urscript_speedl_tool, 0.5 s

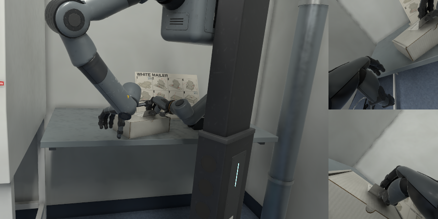R -45 314 1303, -46 71 54, -45 -71 55, 0, tips 17 42 122, 24 56 124, 6 57 124, -13 53 120. L -179 343 1054, -10 99 14, 63 17 -76, 71, tips 17 -3 124, 28 -90 125, 6 -90 125, -16 -90 121. Base. Camera 1224, 2 22 97, 100 -8 0

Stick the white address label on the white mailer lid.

speedl(in_tool([0.000, 0.013, 0.008, 0.33, -0.01, 0.00]), a=5) # right
rq_move(217) # right
set_thumb([0.001, -0.017, 0.003]) # right
set_index([0.000, 0.011, 0.000]) # right
set_middle([0.000, 0.010, 0.001]) # right
set_ring([-0.002, 0.014, 0.002]) # right
speedl(in_tool([0.000, 0.000, 0.000, 0.00, 0.00, 0.00]), a=5) # left
rq_move(68) # left
set_thumb([0.000, 0.000, 0.000]) # left
set_index([0.000, 0.000, 0.000]) # left
set_middle([0.000, 0.000, 0.000]) # left
set_ring([0.000, 0.000, 0.000]) # left
set_base([0.000, 0.000, 0.000])
